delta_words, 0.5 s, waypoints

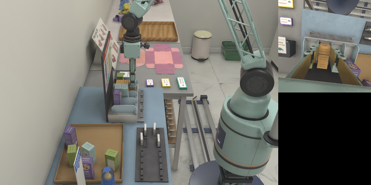R -32 776 1250, 0 100 0, -2 0 -100, 44. Camera 914, 0 56 83, 100 0 0

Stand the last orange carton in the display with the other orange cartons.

R right 0 tipaway 0 open 15
